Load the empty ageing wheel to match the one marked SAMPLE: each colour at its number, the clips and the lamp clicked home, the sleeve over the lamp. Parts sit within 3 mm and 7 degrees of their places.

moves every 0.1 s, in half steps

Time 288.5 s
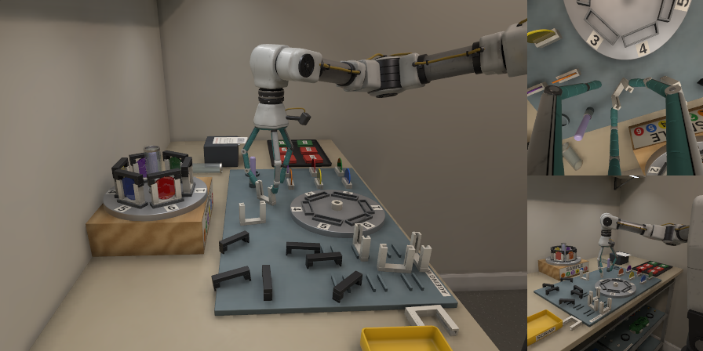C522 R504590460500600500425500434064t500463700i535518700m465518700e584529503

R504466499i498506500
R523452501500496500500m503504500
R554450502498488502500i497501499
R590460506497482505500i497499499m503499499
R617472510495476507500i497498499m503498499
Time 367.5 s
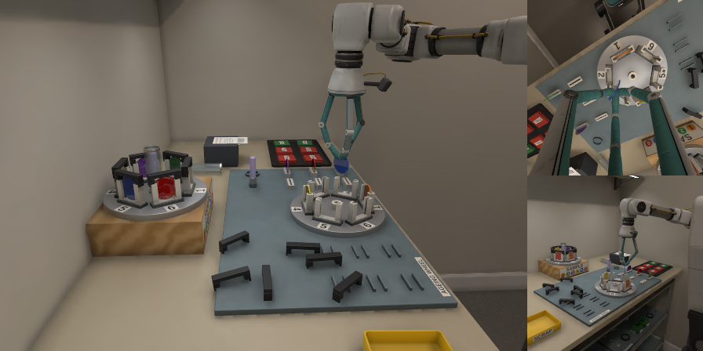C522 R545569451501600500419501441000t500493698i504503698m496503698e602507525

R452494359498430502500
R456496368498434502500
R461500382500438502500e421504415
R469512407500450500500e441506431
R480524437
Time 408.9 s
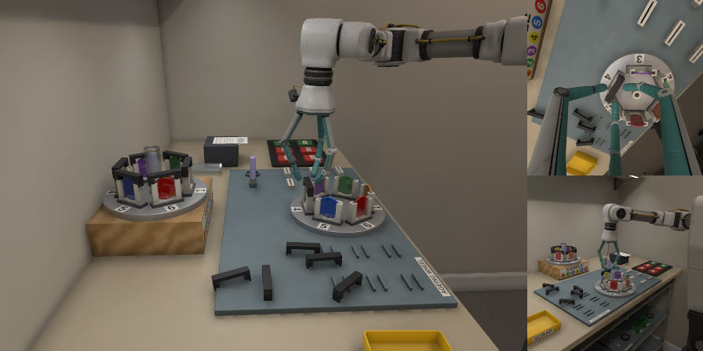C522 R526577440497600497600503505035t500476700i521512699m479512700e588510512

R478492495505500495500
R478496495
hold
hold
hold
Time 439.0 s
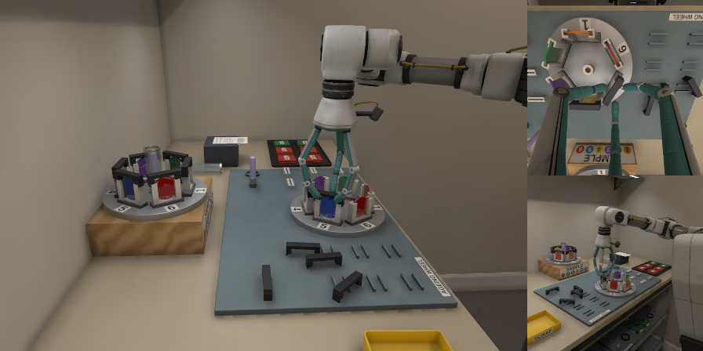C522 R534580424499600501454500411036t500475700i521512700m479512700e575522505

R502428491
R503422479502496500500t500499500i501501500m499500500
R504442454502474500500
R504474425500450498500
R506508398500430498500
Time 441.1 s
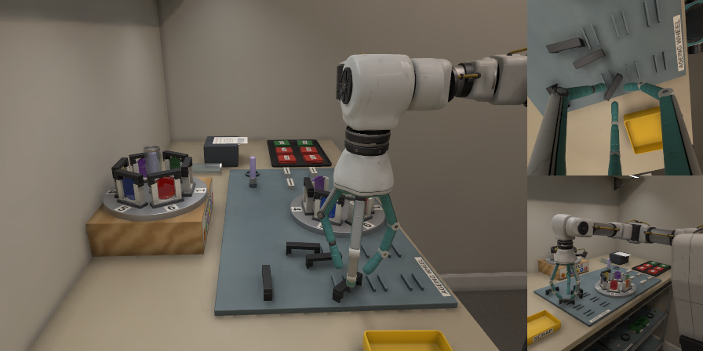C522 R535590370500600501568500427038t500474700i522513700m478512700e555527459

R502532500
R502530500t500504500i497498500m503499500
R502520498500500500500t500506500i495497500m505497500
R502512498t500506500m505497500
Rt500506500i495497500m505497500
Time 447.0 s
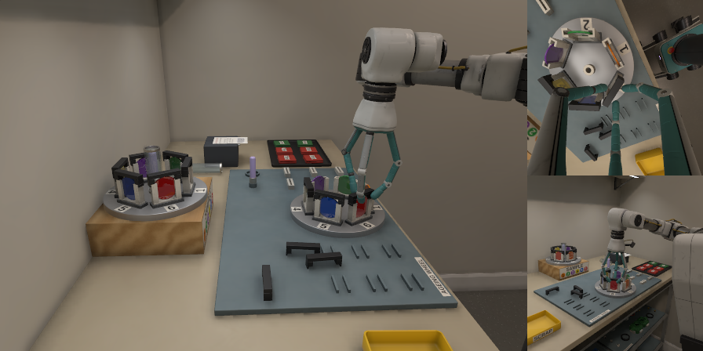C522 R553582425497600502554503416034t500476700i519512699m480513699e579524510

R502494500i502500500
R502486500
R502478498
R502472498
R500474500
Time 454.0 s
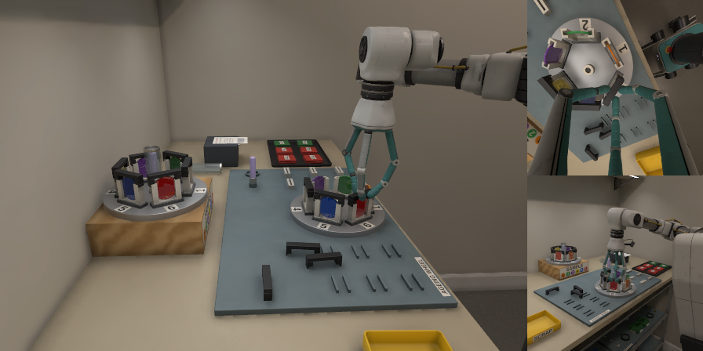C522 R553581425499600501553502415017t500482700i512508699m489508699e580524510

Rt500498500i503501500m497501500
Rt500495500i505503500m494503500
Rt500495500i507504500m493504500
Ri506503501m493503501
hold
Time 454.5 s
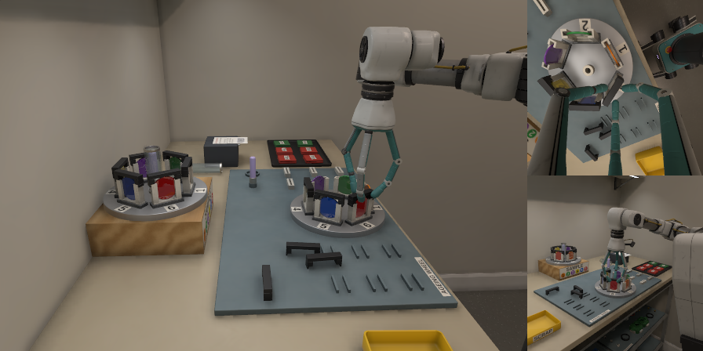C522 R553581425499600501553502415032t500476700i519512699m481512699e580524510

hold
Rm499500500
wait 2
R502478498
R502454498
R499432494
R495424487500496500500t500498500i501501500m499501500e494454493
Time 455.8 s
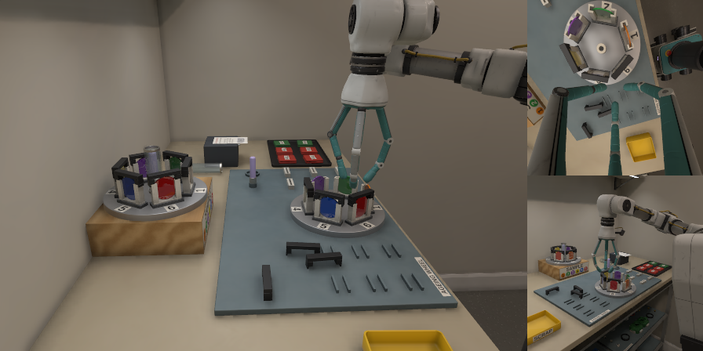C522 R543569415499600501569501428038t500475700i522513700m478513700e572514500

R413534405500446500500
R413534405498446502500
R413534405498446502500
R413534405498446502500
R413536405500446502500e464516397
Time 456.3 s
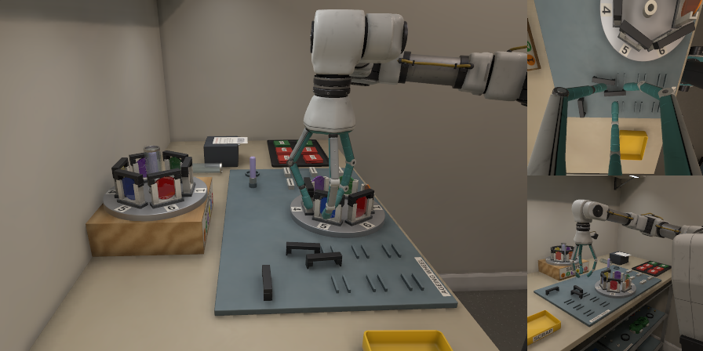C522 R527576399500600500589500455038t500475700i522513700m478513700e560519480

R413536405500446502500
R413534407498446502500
R416534410498448502500
R424536417498452502500
R443538437498464502500
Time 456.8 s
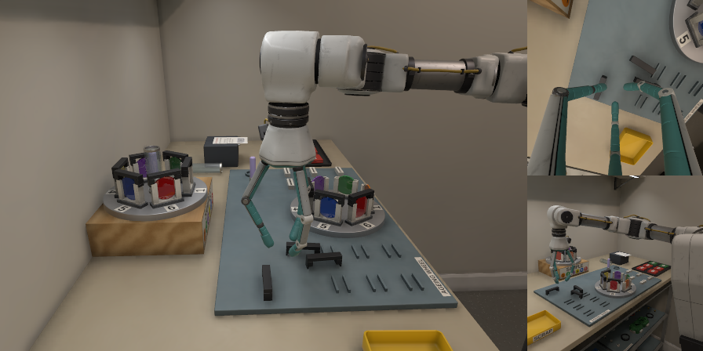C522 R507584379500600500600500494038t500475700i522513700m478513700e555522457

R464538459498476502500
R483528479
hold
hold
R502500498
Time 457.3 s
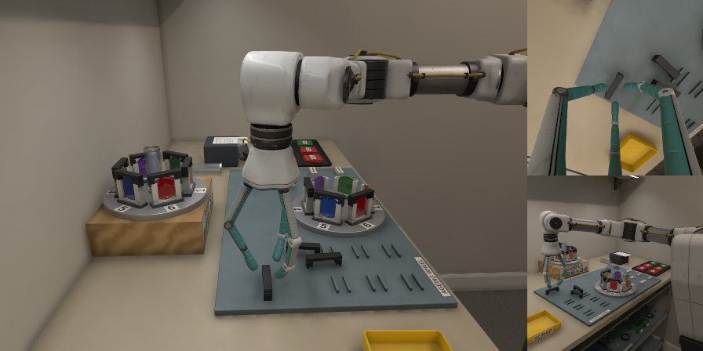C522 R502589374500600500600500505038t500475700i522513700m478513700e554524450

hold
hold
R502512502502502500500
R504524501
R504534501
R502532500t500503500i497498500m503498500
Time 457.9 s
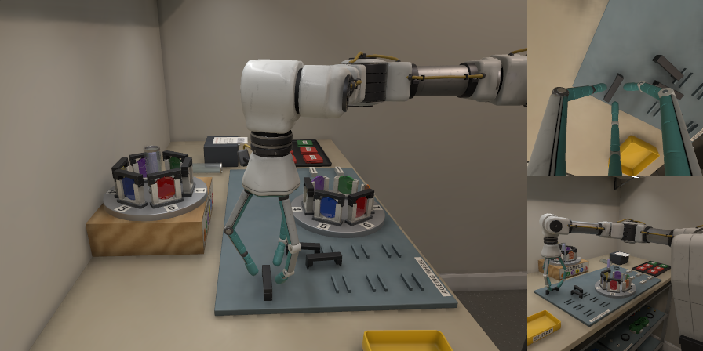C522 R502593374500600500600500504038t500475700i522513700m478513700e554526450

R502522500t500505500i495497500m505497500
R502512500t500505500
Rt500505500i495497500m505497500
Rt500501500i499499500m502499500
Rt500510497i487493496m513493496
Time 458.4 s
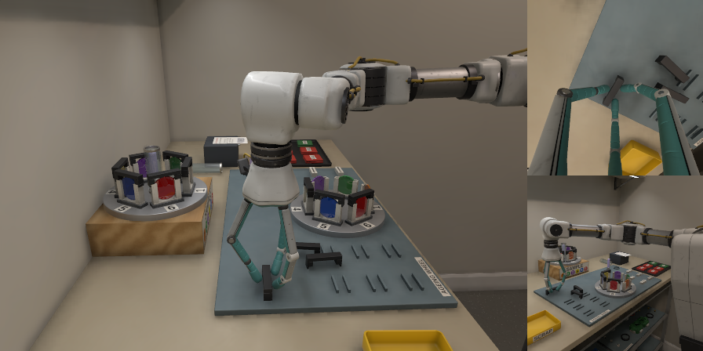C522 R502596374500600500600500504023t500481700i516509700m484509700e554528450

Rt500503500i498499500m502499500
Rt500508498i490495497m510494497
Rt500514495i487490494m513490494
Rt500512495i488490494m512490494
Rt500510497i495493498m507492497
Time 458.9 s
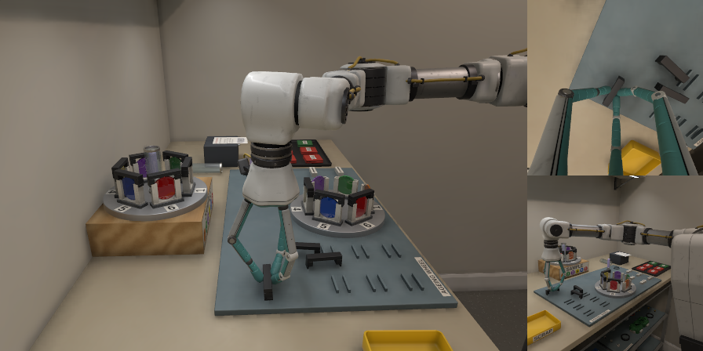C522 R502596374500600500600500504008t500485698i506506697m495506697e554528450

R502486498t500507498i502495500m499494500
R503466497i503495501m498494501e499478496
R503442497t500507499i499497500m501497500
R504422499t500505499i500498500m500498499
R502412502t500504500i501499500m499498500
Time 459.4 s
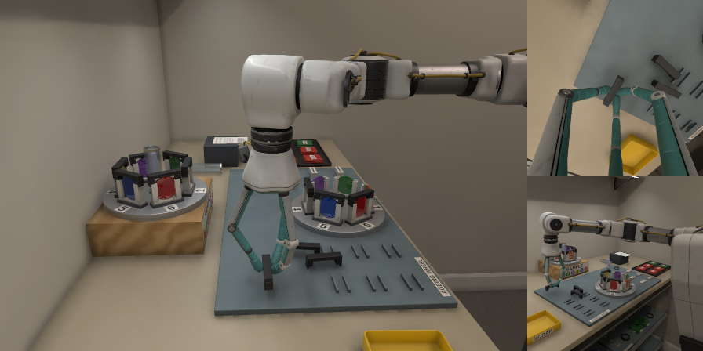C522 R502589374500600500600500504011t500484699i507507698m494507698e554524450

R505408505t500503499i502499500m498498500
R511414522500506500500i503499501m497499501
R521426549500518500500i504499501m497499501e508464552
R532442579500532500500t500502500m496499501
R542460605500540500500
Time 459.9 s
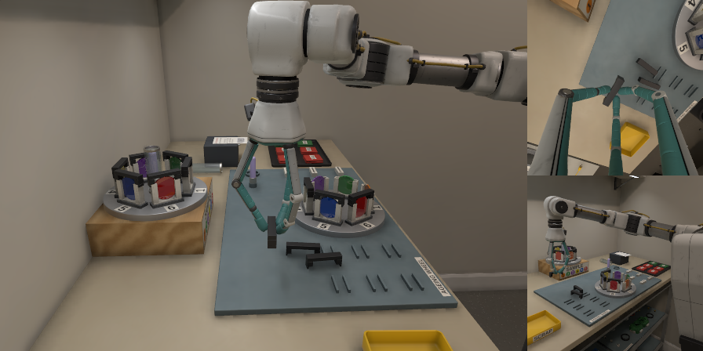C522 R504574379499600500600501499013t500484699i509508699m492508699e555516457

R547472618502546498500t500501500i502500500m498499500
R551480626502548498500
R551482626502548498500i501499500m499499500e538498625
R551484628502548500500i501499500e547496625
R551482628500548500500e552496620
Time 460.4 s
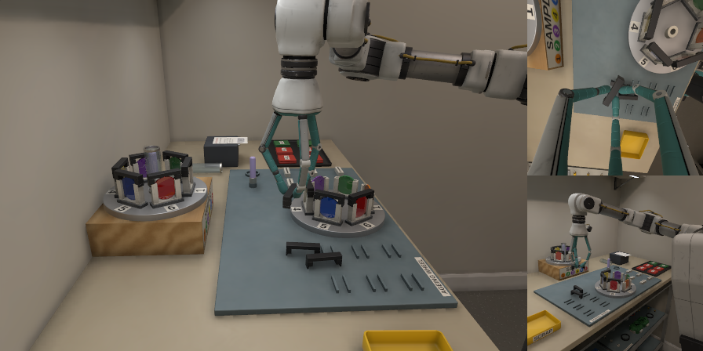C522 R513569403499600500595501467016t500483700i512508699m490508699e562515482

R553482625500548498500m499500500e559498618
R553482625500548498500e564496611
R551482626502548498500
R551482626502548498500m499499500
R551482626502548500500
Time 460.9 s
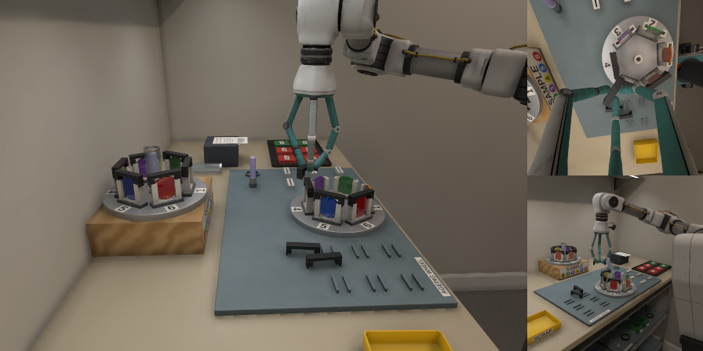C522 R525566431500600500576500435017t500483700i512508699m489508699e576514505

R550488620502546500500
R545498609502544500500
R536514586502536498500
R526528560500524498500
R516540535
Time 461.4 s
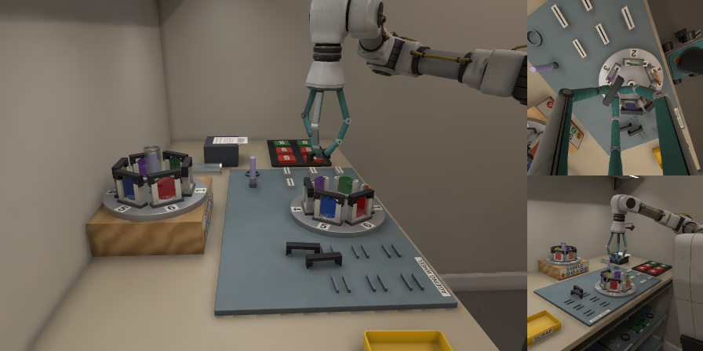C522 R533567452500600500555500417017t500483700i512508699m489508699e590516520

R510548518
R506550509502502500500e518518516
R505550503
R504538499
R503524497
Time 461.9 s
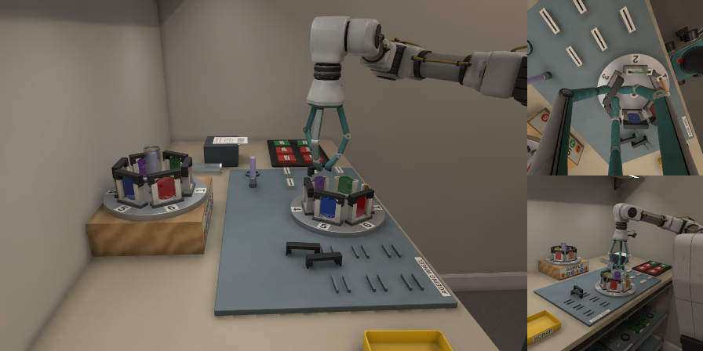C522 R535577455500600500553500415017t500483700i512508699m489508699e594520523

hold
hold
hold
hold
R502500498501500504500
R502502498501500506500
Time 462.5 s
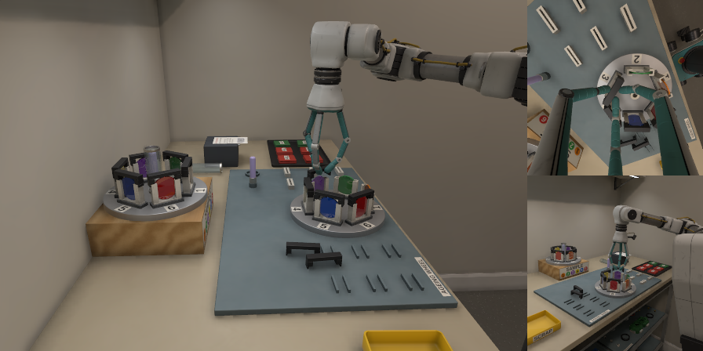C522 R535578455499600501553501415017t500483700i512508699m489508699e594520523

R502506498
R502508498
R500510498
R502510498
R502508498
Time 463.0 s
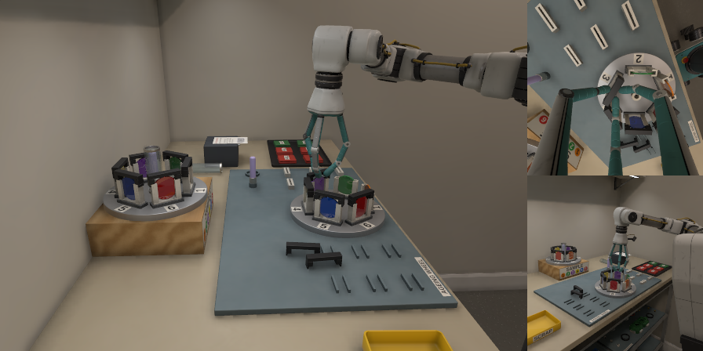C522 R534581455498600501553502415017t500483700i512508699m489508699e594521523

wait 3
Rt500501500
Rt500499500m501500500
Ri501501500m499501500
Rt500498500i502501500m498501500
Rt500498500i503502500m497501500
Rt500497500i503502500m496502500
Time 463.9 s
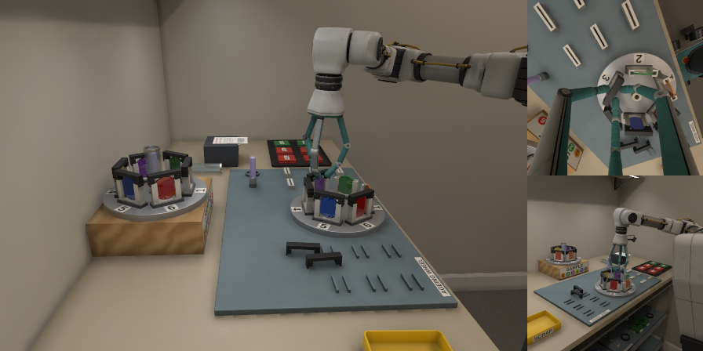C522 R534581455498600501553502415022t500481700i514509699m487509699e594522523

Rt500494500i507503500m492504500
hold
hold
hold
R502492500
R502486500
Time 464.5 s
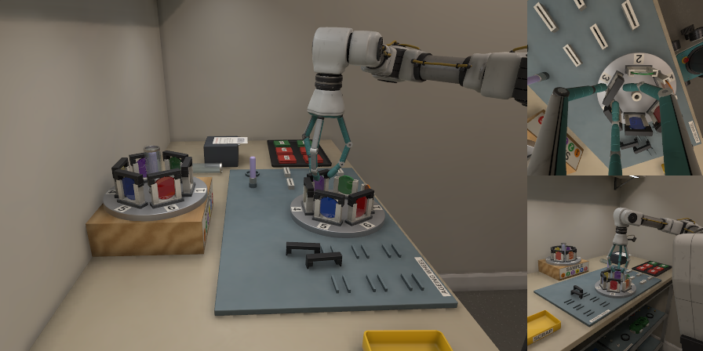C522 R534581455498600501553502415035t500475700i520512699m480513699e594522523

R502478500
R502474498
R500476500
R497482505
R492488512498500498500
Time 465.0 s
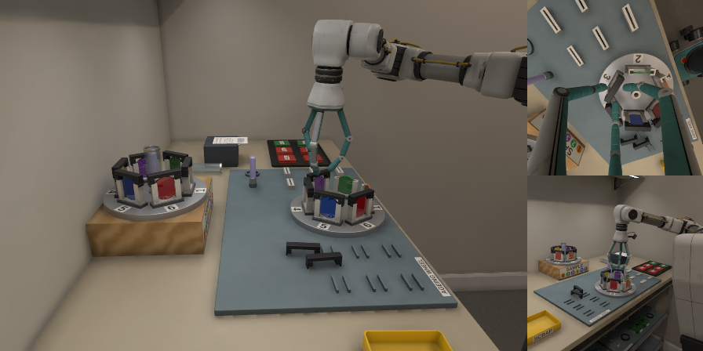C522 R534577455498600501553502415036t500475700i521512699m479513699e594520523

R488492519497500497500
R487494517
R492496512
hold
hold
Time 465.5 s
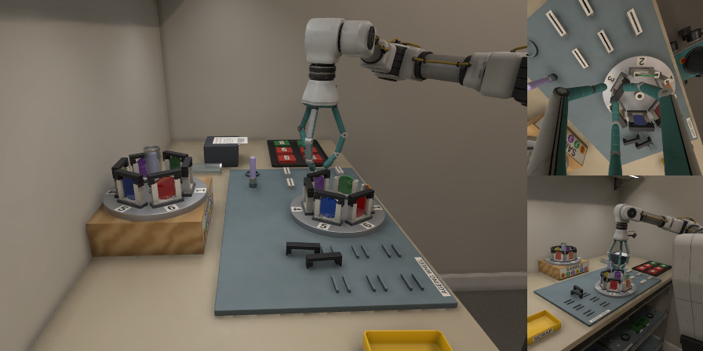C522 R532576458499600500553500415036t500475700i521512699m479513699e595520524

hold
R502498498
hold
R502504498
R502510498
R502516498
R502520498
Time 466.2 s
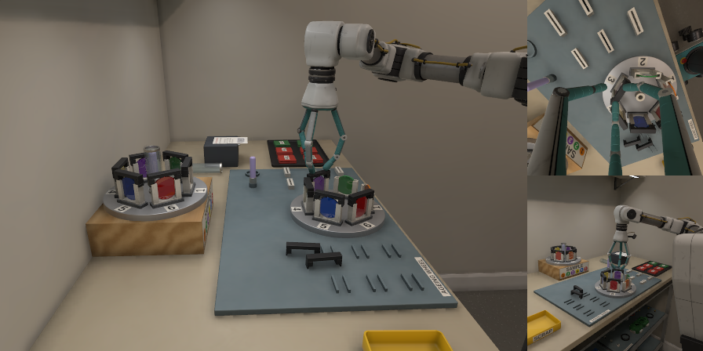C522 R532578458499600500553500415035t500475700i521512699m480513699e595521524

R502522498
R502526498t500501500i501501501m499500501
hold
R502524500502500498500i500502503
Rm498501502
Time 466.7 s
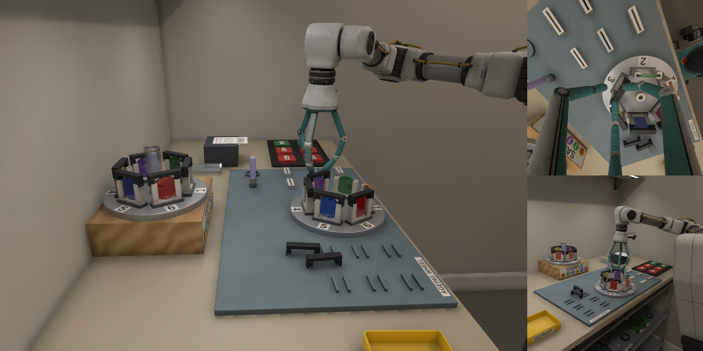C522 R532579458499600499554500416034t500476700i521511698m480512698e595522524

R502518500
R502500500m497501503
R502480500i500503504
R502478500i501503503
R503484497i501503502
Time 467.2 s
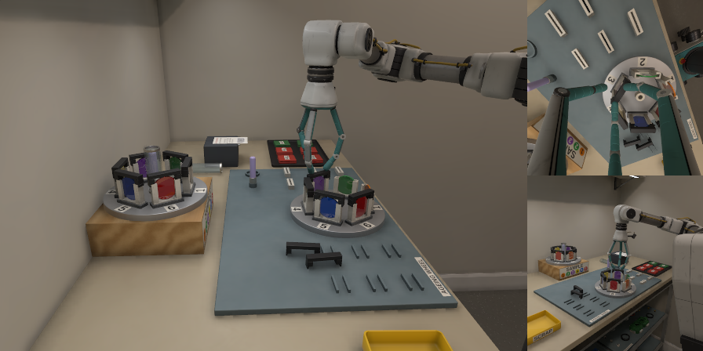C522 R532577459500600500553500415037t500476700i521514701m477513701e594521523

Ri500500499m501500499
Ri500499499
Ri500498498
hold
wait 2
R506498492e502494502
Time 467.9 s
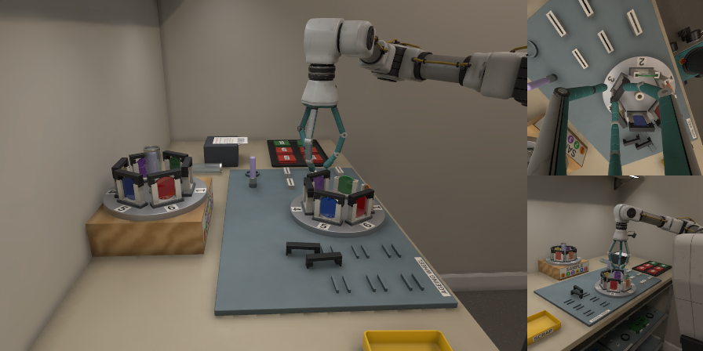C522 R532577458500600500553500415036t500476700i521512700m478512700e594521523

R511498485
R516496480
R516498478
R513506483
R508516488
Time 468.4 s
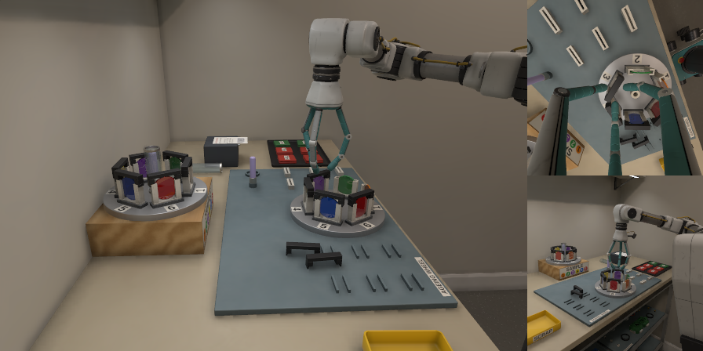C522 R534577455500600500553500415036t500476700i521512700m478512700e594520523

R503522495
R502524498
hold
Rt500504500i498499500m503498500
Rt500506500i496498500m505497500
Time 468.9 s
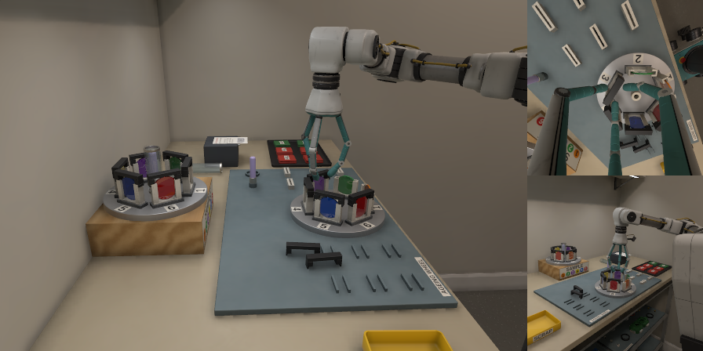C522 R534581455500600500553500415033t500478700i520512699m480512700e594522523

R503500497t500506500
Rt500505500i496498500m505497500
Ri496497500m504498500
Rt500507498i492495498m509495497
Rt500513495i485491494m516491493
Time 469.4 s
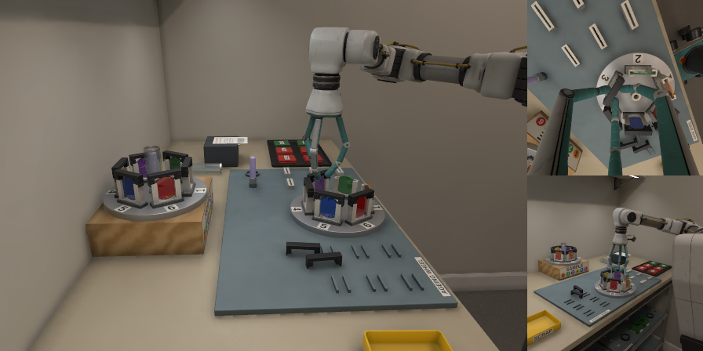C522 R534581455500600500553500415017t500484700i513508699m488508699e594522523

Rm514492494
Rt500508497i494495497m505494497
Rt500506498i499495499m500494499
Ri500495500m500494500
R502494498t500508498i499494499m502493499
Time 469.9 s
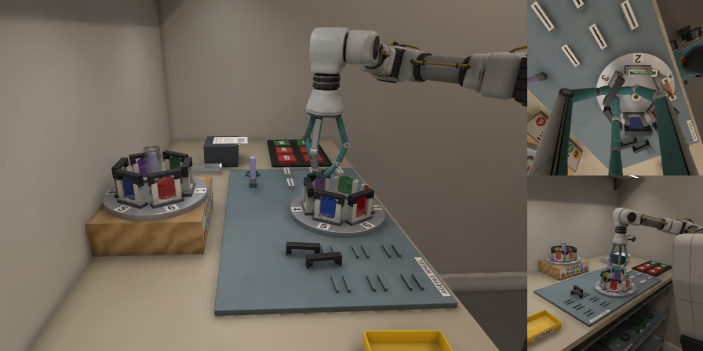C522 R534581455500600500553500415014t500485699i511508698m490508698e594522523

R502492498t500511497i496492498m504492498
Rt500509498i497493498
R502494498t500508498i498494499m501494499
Rt500507498i501496499m499495499
Rt500506498i503497500m497497500
Rt500504499i504498501m497498501
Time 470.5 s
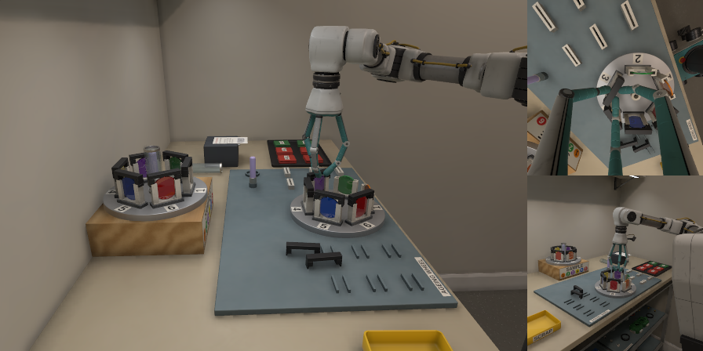C522 R534580455500600500553500415015t500484699i511507698m489507698e594521523

hold
R502498500t500507498i500496500m499496500
R502502500499500504500t500506498i501496499m498496499
R502504500t500503499i500498499m499498499
Rt500499500i501500500m500501500
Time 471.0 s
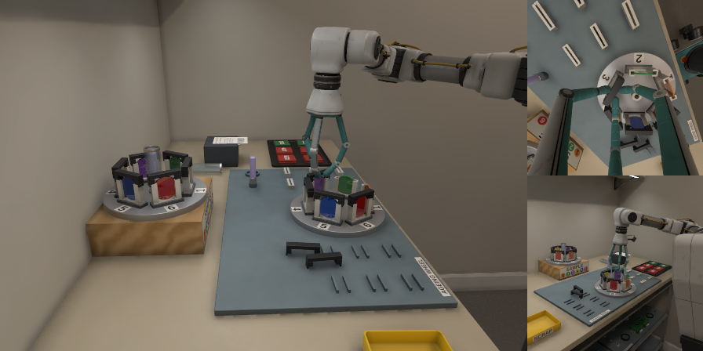C522 R534581455498600500553500416016t500484699i512507698m489507698e595522523

Ri501501501m499501501
Rt500498500i502501501m498501501
Rt500498500i503501500m497501500
Rt500497500i504501500m497501500
Rt500494500i507503500m492504500
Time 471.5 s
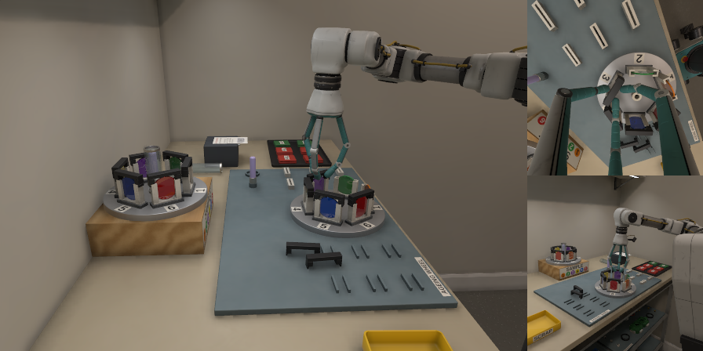C522 R534581455498600499553501415023t500480700i515509699m486509699e595522524

hold
hold
Ri502501500m498500500
Rm499500500
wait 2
R503476497
R503454497
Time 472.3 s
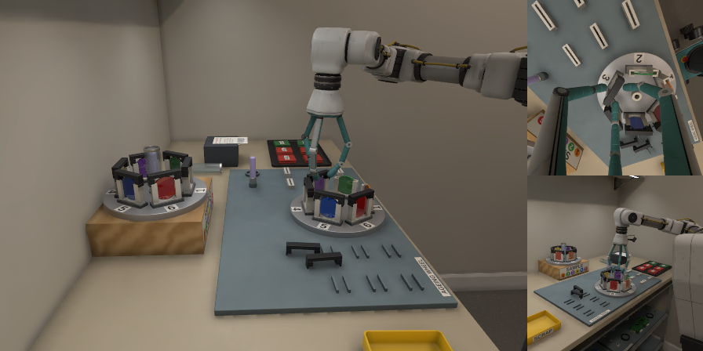C522 R534581455498600499553501415035t500476700i521512699m479512699e595522524

R503430493
R499424486t500499500i501501500m499500500
R493438459500510500500
R484466428500522500500e449480456
R477496401502532498500e433484439
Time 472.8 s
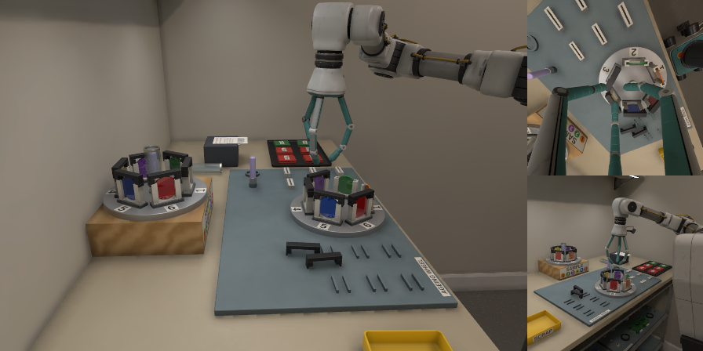C522 R533569450498600499550500413037t500475700i522513699m479512699e590517520

R473518383502538498500
R472530375502540498500
R471536373500540500500
R473538373500540500500
R471538373498540500500
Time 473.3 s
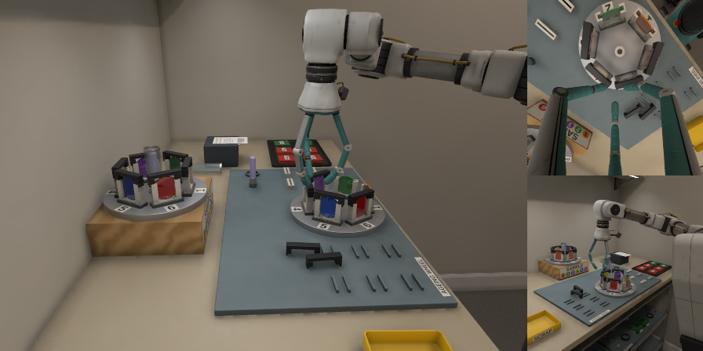C522 R526575426500600501525501403037t500475700i522513699m478512699e574517503

R471538371498540500500e439512403
R471540373498540500500
R476542384500538500500
R480546402500534500500
R486548431498524502500
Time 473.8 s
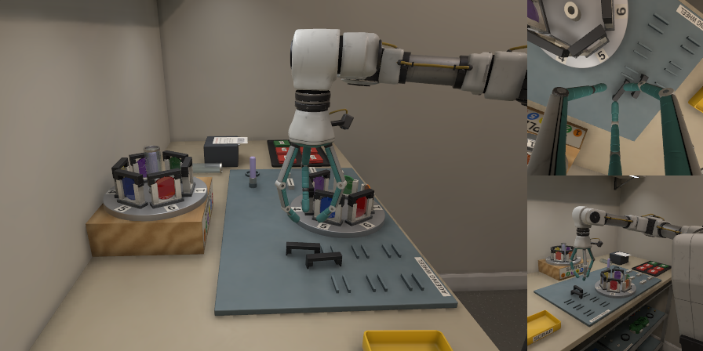C522 R520583402501600501498501400037t500475700i522513699m478512699e562520483

R493546459498512502500
R498532480
hold
hold
hold
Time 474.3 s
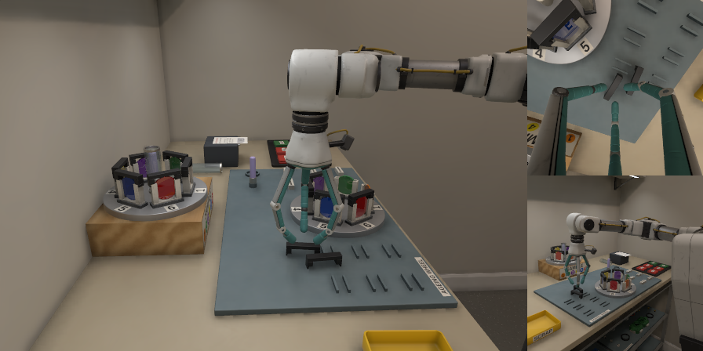C522 R519590397500600500492500400037t500475700i522513699m478512699e560523479

R502498500
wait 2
R502510500
R502522500500502500500
R502532500
R502530498t500503500i498499500m502499500
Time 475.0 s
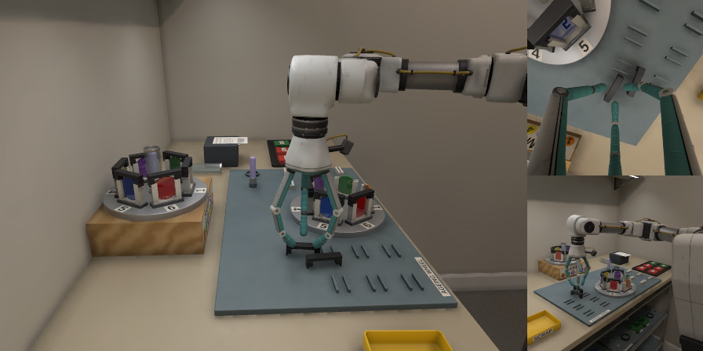C522 R519593398500600500492500400037t500475700i522513699m478512699e560525479

R502522498t500505500i494496500m507496500
R502512498t500505500i492495500m504498500
Rt500505500i497498500m504498500
Rt500505500i497498500m503498500
Rt500509498i490494497m511493497
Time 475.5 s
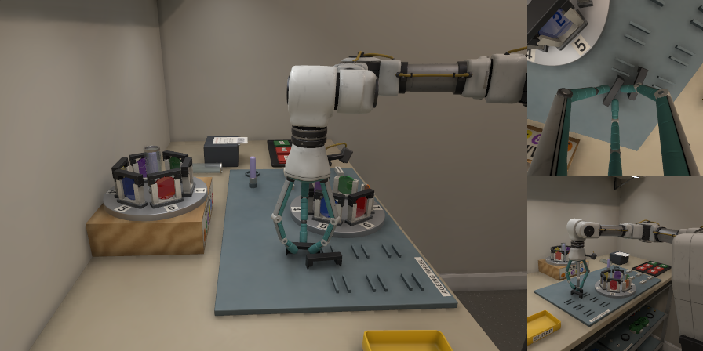C522 R518596397500600500491500400023t500482700i516509699m484509699e560527479

R502498500t500502500i499499500m501499500
Rt500505498i495497498m505497498
Rt500513495i491493496m510493496
Rt500515494i484490493m516490493
Rt500512496i488491495m512491495
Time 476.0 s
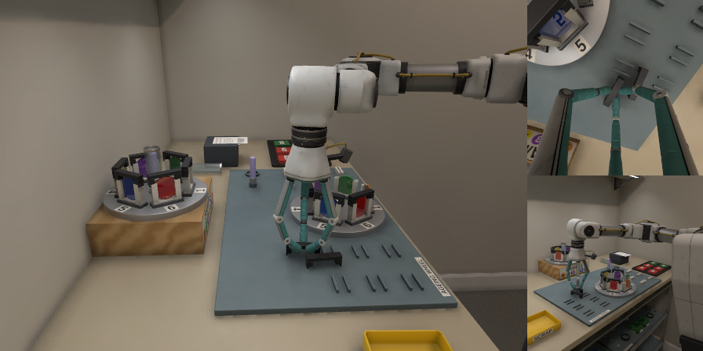C522 R518596398500600500492500400012t500486698i509508697m492508697e560527479

Ri490490496m508491497
R502494498t500510497i495493498m505493498
R502476498t500508498i498496499m503496499
R502452498t500506499i500497500m500497500e500472498
R502430498t500504499i503498500m497498500
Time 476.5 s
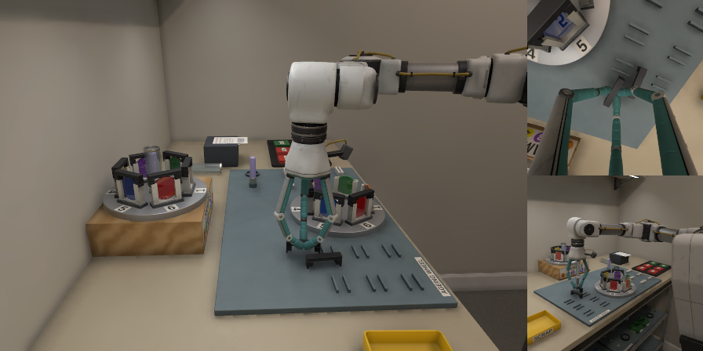C522 R518593398500600500492500400008t500485699i506507697m495507697e560525479

R502416498t500503500i504499501m496499501
R504410499t500502500i505499501m495499501
R507408505i505499501m495499501
R515414523502504500500t500502499i504500501m495499501
R527424545502510500500m497500501
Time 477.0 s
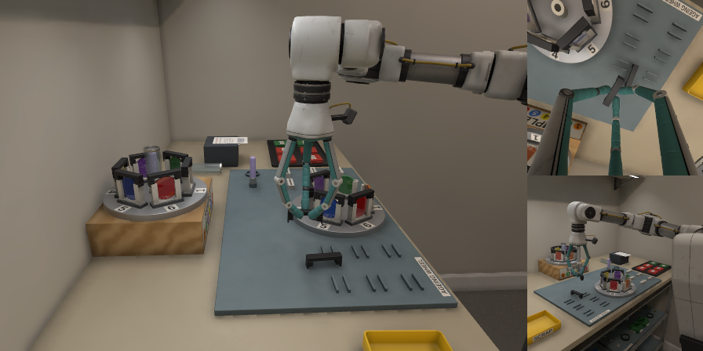C522 R519576399500600500491500400015t500484700i511508698m489508698e561516480

R542444575500516500500t500501499i500499500m500499500e533474573
R555462596500520500500t500504499i495497498m505497498e546486596
R562478613500522500500t500507498i492496497m508496497e560492611
R566484618500522498500t500509497i490495496m510495496
R568486620502524498500i493496497m508495497
